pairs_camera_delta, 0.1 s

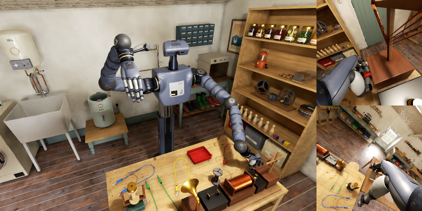R -94 -56 704, 4 86 50, 35 46 -82, 96, tips 15 -12 123, 21 106 124, 4 106 125, -13 107 122, -28 104 102. L 638 419 1041, 17 97 19, -92 22 -32, 5, tips 11 -33 105, 18 -61 108, 6 -45 62, -10 -43 56, -22 -41 51. Base. Camera 1798, -4 -86 -50

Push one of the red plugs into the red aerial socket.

R: position x=+0 y=-1 z=+1 rotation rx=-0.1 ry=+0.0 rz=+0.0 | L: position x=+0 y=-1 z=+1 rotation rx=+0.1 ry=+0.0 rz=+0.1 grip=+7 thumb thumb_x=+5 thumb_y=+5 thumb_z=+1 index index_x=-1 index_y=-5 index_z=-1 middle middle_x=+0 middle_y=+1 middle_z=+6 ring ring_x=+0 ring_y=+1 ring_z=+4 little little_x=+0 little_y=+1 little_z=+3 | base forward=+0 left=+0 turn_left=+0.0
